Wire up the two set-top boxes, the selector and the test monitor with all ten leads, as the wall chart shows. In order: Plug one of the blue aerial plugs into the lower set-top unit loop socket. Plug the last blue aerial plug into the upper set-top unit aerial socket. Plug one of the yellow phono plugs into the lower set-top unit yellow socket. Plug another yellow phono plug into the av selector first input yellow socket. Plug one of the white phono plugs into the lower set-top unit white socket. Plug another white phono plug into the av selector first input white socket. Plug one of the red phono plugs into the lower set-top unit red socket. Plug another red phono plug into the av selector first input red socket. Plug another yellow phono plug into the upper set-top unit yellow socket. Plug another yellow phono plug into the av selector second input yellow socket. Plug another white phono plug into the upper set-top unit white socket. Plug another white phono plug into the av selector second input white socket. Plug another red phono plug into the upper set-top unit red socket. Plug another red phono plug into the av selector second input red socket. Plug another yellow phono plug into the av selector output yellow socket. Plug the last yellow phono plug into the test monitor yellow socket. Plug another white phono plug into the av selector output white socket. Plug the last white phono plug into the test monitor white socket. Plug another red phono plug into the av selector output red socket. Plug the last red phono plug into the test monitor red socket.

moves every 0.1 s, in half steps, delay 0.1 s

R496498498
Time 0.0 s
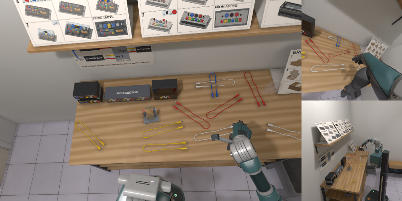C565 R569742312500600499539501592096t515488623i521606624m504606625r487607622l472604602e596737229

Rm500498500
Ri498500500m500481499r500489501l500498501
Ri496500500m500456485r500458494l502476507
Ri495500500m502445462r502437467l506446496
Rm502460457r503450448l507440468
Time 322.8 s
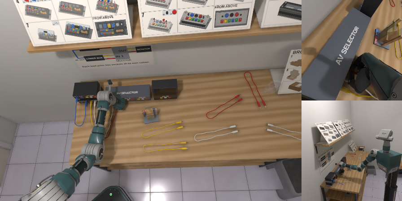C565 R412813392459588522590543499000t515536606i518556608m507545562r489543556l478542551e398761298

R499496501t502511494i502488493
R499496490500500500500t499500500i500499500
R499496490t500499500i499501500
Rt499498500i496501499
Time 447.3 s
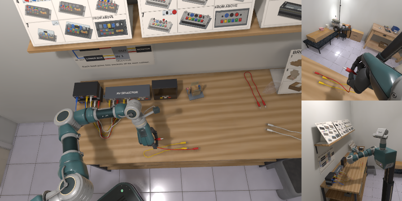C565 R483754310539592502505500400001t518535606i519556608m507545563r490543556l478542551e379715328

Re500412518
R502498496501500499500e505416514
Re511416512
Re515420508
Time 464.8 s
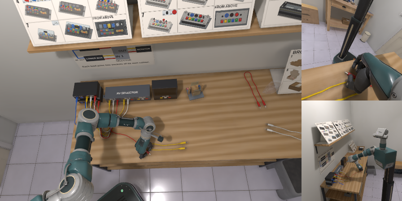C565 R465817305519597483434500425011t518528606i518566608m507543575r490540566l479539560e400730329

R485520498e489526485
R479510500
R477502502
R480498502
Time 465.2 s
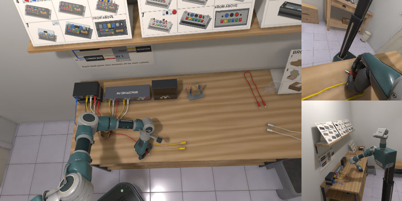C565 R462820306519597483434500425011t518528606i518566608m507543575r490540566l479539560e397733327

R487498501
R496498501
R500498503
R501498501
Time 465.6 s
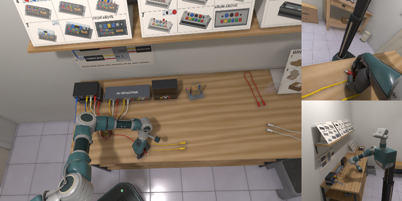C565 R460820307519597483434500425011t518528606i518566608m507543575r490540566l479539560e396733327

hold
hold
R500498497
hold
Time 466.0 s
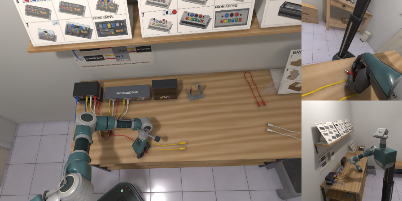C565 R460820307519597483434500425011t518528606i518566608m507543575r490540566l479539560e396733327

R500502497
R500506497
R501508499
R500498497
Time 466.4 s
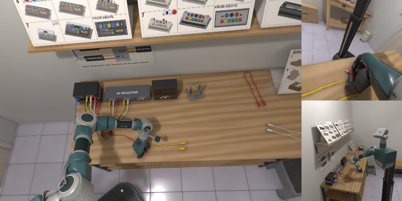C565 R461820307519597483434500425011t517529606i518566608m507543575r490540566l479539560e396733327

hold
hold
R500500497
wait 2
Ri500499500
R500500497t500505500i500495500
R500502497i500495500
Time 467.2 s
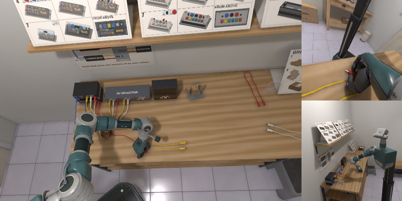C565 R461820307519597483434500425011t517528606i518565608m507543575r490540566l479539560e396733327

Ri500495500
Ri501495500
Rt500502500i501495500
Rt500502500i501495500
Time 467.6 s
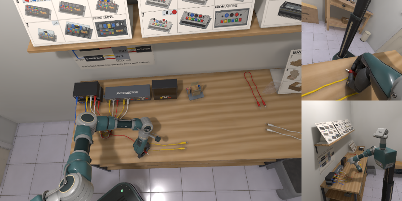C565 R461820307519597483434500425003t518532606i518558608m507543575r490540566l479539560e397733327

Rt500503500i501495499
Rt500500499i500499499
Rt501509496i501491495m500500498r500500498l500500499
R499496499t502517491i503484489m500500497r500500497l500500497
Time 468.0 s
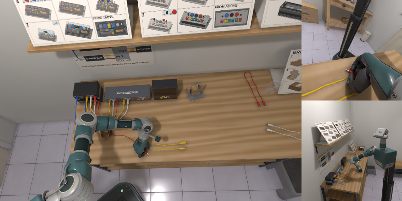C565 R461820307519597483434500425001t518533606i519555608m507543574r490540566l479539560e397733327

R497488500t503523487i505480485m500500497r500500497l501500497
R488484505m500500497r500500497
R477484513t502521487i504481486m500500497r500500497l501501498
R465490521t501516491i503484490m500500497r500500497l501501498
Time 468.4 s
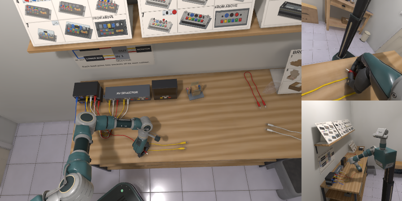C565 R459818308519597483434500425000t518534606i519555608m507543570r490540562l479539557e394731327

R459496526t501512494i503488493m500500497r500500497l500500498
R460500525t501510494i502489493m500500497r500501497l500500498
R463500522m500500497l500500498
R475506514m500500497r500501497l500501498
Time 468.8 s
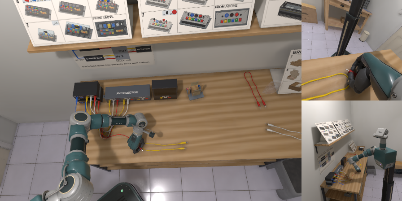C565 R451818314519597483434500425000t518534607i519555609m507543567r490540559l479540554e389729327

R487512506
R496512501m500501498r500501498l500501498
R499508499
hold
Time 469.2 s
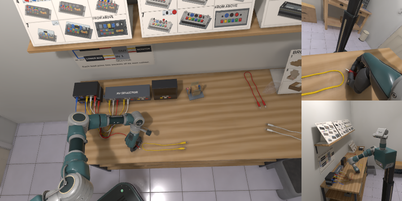C565 R449820316519597483434500425000t518534606i519555609m507544564r490541556l478541551e388730326

Rm500501499r499502500
hold
hold
hold
Rt500508496i502492495
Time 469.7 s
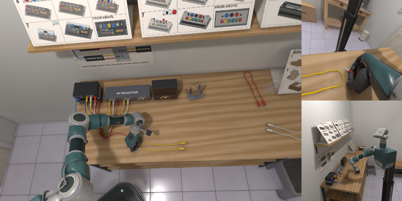C565 R449820316519597483434500425001t518534606i519555609m507545562r490543556l478541551e388730326

Rt500503499i501497499
Rt500499500i499500500
Rt500498500i499501500
Rt500498500i499502500
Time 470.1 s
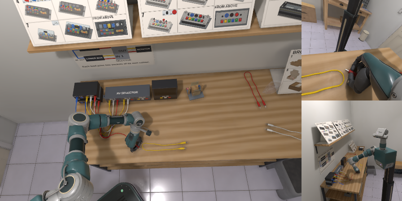C565 R449820316519597483434500425003t518533607i518556609m507545562r490543556l478541551e388730326

Rt500497500i500503499
Rt500495500i499507499m500499502r500499501l500499501
Rt500494500i499509499m500499505r500499502l501498503
Rt499498500m500499506r500497504l501498505
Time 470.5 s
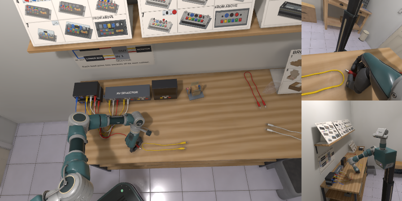C565 R449820316519597483434500425011t518527607i518563608m507544565r490542557l478540552e388730326

Rm499500506r500498507
Rm499500506
Rt500501500m500500505r500500504l500500502
Rm500500502
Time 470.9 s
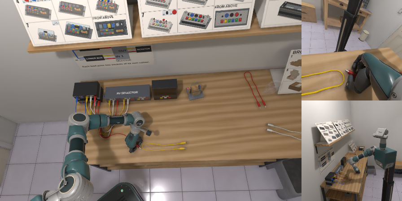C565 R449820316519597483434500425012t517528607i517566608m506544572r490540564l479539556e388730326

Rm500500502r500500502l500500502
R500496497
R500492497l501500502
R499492499i500499500
R493494501
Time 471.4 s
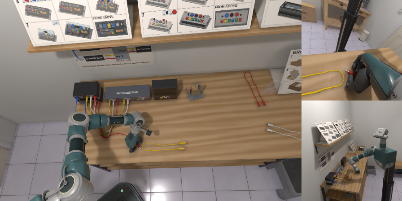C565 R449819316519597483434500425012t517528607i517566608m506544574r490540566l479539559e388729327

R490496504
R488498508e501492504
R488498508
R493498504
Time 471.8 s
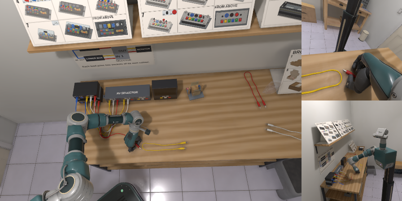C565 R447819317519597483434500425012t517528607i517566608m506544574r490540566l479539559e387728327

hold
hold
R500500497500502500500
R501502499500504500500
R506506500500506500500
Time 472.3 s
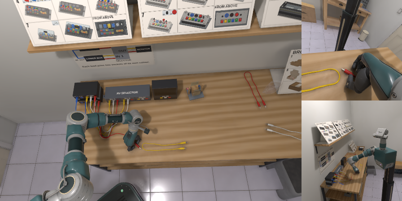C565 R446819318519597483433500426012t517528607i517566608m506544574r490540566l479539559e387728327

R507508502500506500500
R504508502500506500500e510518493
R500510500e503524489
R497510497e501522489
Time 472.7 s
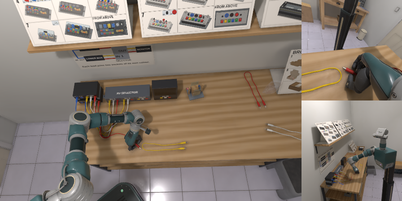C565 R447821319519597482430500429012t517528607i517566608m506544574r490540566l479539559e389731326

R500498497e507502502
hold
R500498497
hold
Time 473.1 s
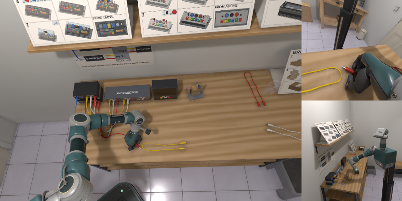C565 R447821319518597482430500429011t517528607i517565608m506544574r490540566l479539559e389731326

hold
hold
R500500497i500499500
Rt500505500i501495500
R500502497
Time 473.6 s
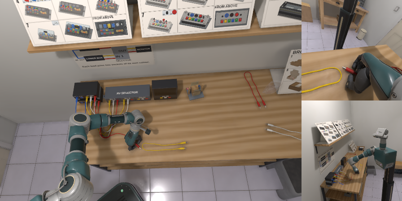C565 R447821319519597482430500429010t517529607i518564608m506544574r490540566l479539559e389731326

Ri501495500
Ri500495500
Rt500502500i500495500
Rt500502500i500495500
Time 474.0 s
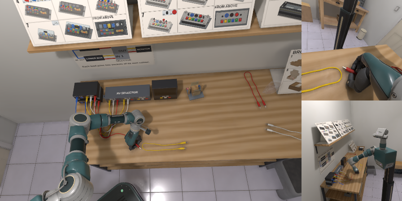C565 R447821319519597482430500429003t518533606i518558608m506544574r490540566l479539559e389731326

Rt500499500i500499500
Rt501507496i502493495m500500498r500500499l500500499
R500500497t501515491i503486490m500500497r500500497l500500497
R500488497t502517490i503484489m500500497
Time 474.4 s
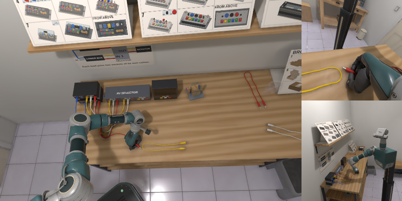C565 R447821319518597482430500429000t518535605i519556607m506544573r490540565l479539558e389731326

R500474497t501513494i502488493m500500497r500500497l501501497
R499454499501496499500t501509496i501490495m500500497r500500497l501501498
R499434501501492499500t501504498i501494498m500500497l501501498
R497414508503482497500t501504498m500500497r500500497l500500498
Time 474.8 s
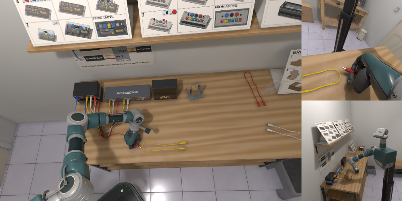C565 R447812319520597483432501427000t518535606i519556607m506544569r490540561l479540555e385726327

R495402515504472496500t501505497m500500497l500500498e448446499
R492398524506458495500t500507497i501492496m500500497r500501497l500500498e438444491
R491406529509448495500t501508496i501491495m500500497r500501497l500501498
R491428532510442496500t501509495i502490494m500500497
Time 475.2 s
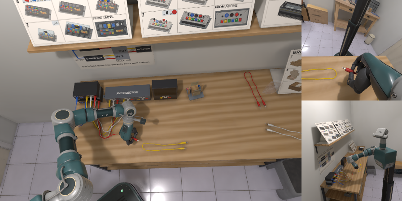C565 R446792325525597494456506411000t518535606i519556608m506544565r490541558l479540552e372715325

R493452534510440496500t501510495m500501498r500501498l500501499
R492470536510440496500t501511494i502489493l500501499e453472475
R492480536511440498500t501507496i499492495m500501499r500501499e464442487
R494486535513440499500t501506497i499493496r500502499e478424496
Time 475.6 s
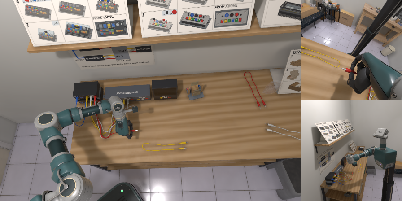C565 R445785334525596513498514401000t517535606i519555607m506545563r490542556l478542551e361707320

R494490535513440502500t502507497e491414502
R494494535513440502500t502509496i502491495
R492498536513440502500t502510495i502490494
R492504536511440503500t501511494i502489493e511448506
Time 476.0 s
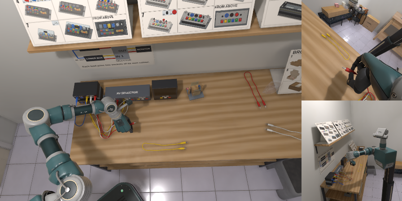C565 R443784342513595530540522411001t518535606i519555608m506545562r490543556l478542551e358695318

R492508536510440505500t501507496i501492496e527434518
R495514537510440508500t501506497i500494497e531452520
R497520535508440509500t501507497i499492496e541468525
R495528537508440509500t501509496i502491495e560466534
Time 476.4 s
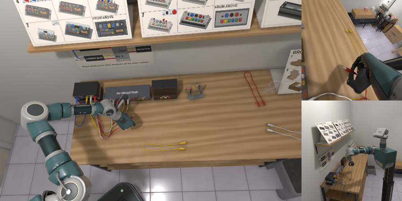C565 R441787351493593537573530438001t518535606i519556608m506545562r490543556l478542551e365683323

R495534539507438507500t501510495i502490494e576468540
R497546538505438509500t501511494i502489493e576496540
R495558537505440509500t502511494e541546528
R494566532504446507500t502513494i502488493e516582518
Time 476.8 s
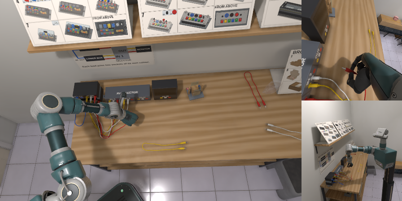C565 R439797359471590531589537475000t518535606i523555607m506545562r490543556l478542551e378683330

R493566528502454509500i498488493
R493554519501466507500
R497540511501476504500e503562500
R497520503501486501500
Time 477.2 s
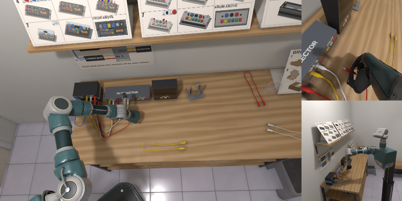C565 R438809364459589523591542499000t518535606i519555608m506545562r490543556l478542551e380697331

Rt502511495i502490494
Rt502507497i501493497
Rt501505498i500494497
hold
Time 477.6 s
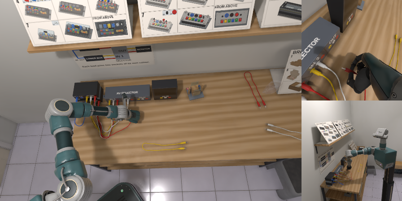C565 R438809364459588522591542501001t518535606i519555608m506545562r490543556l478542551e379699331

Rt501506497
hold
R500502506e503512500
R499510520499502501500e501524499
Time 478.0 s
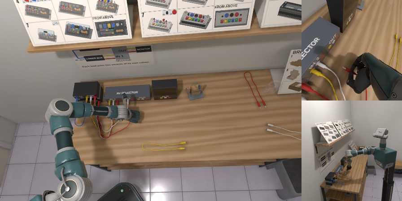C565 R438810365459588522591542501001t518534606i519555608m506545562r490543556l478542551e379700331

R497518535e508534500
R497524548497502500500e509548498
R499522552497502500500e509554495
R497518548497502500500e513550496
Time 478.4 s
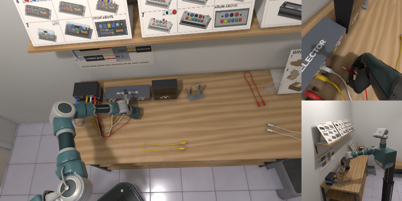C565 R438815375459589521591542499001t519534606i519555608m506545562r490543556l478542551e380709330

R497510538t501507497i501493496e509540495
R499504525t501508496i501492495e506534495
R498500515500500500500i502493496e504524496
Rt501505497i501495497
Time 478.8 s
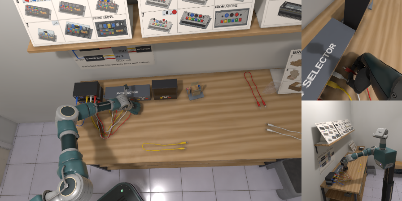C565 R438816382459589521591542498001t519534606i519555608m506545562r490543556l478542551e381715329

Rt501505498
hold
hold
R500498500503496500500
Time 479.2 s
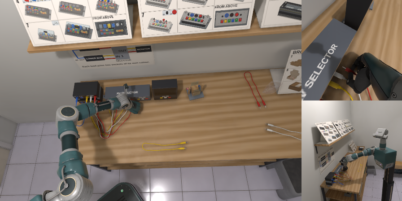C565 R438816382459589521591542498001t519534606i519555608m506545562r490543556l478542551e381715329

R500498506503492500500
R500498508
R500498508
R501498507
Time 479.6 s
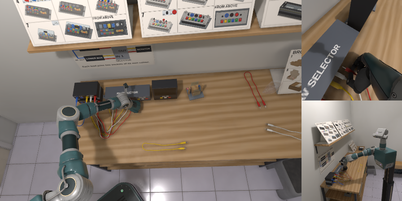C565 R438816384458589520591542502001t519534606i519555608m506545562r490543556l478542551e382716329

R500498506
R500498506
R500498506
Rt500506498i501494497
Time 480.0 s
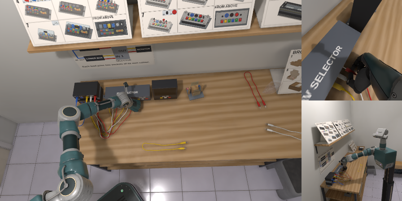C565 R438816386458589520591542502001t518534606i519556608m506545562r490543556l478542551e383716330

Rt501507497i502493496
Rt502508496i502492495
Rt502509496i502491495
Rt502510495i501490494
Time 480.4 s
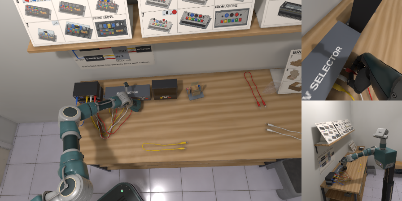C565 R438817386458589520591542502001t518535606i520555608m506545562r490543556l478542551e383717330

R496496504t502514493i501486492m500500501r499500501
R494496511t503520488i503481486l500500501
R492496515t504521487i505480485
R492496521i504479485
